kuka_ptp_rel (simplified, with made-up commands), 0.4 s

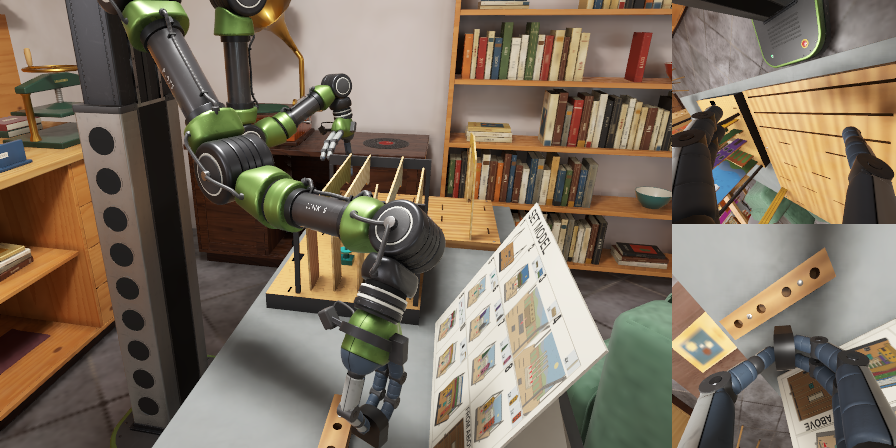R joints 31 34 59 -40 -89 -95, 554 -582 62, 1 -1 -100, 45 90 0, 15, tips 0 -16 144, 12 17 146, -12 16 146. L joints 48 -8 125 7 -106 -152, 312 377 124, -1 -56 -83, 35 78 -53, 126, tips 0 75 146, 12 -74 147, -12 -74 147. Torso joints 658. Base. Camera 617 -1082 529, -20 91 -38, 98 21 0

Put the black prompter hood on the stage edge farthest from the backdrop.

R: PTP_REL {A1 -3.98, A2 -17.00, A3 28.27, A4 1.45, A5 -1.30, A6 -13.81}
R: GRIP(0.1)
L: PTP_REL {A1 -0.12, A2 0.03, A3 -0.05, A4 -0.06, A5 0.02, A6 0.10}
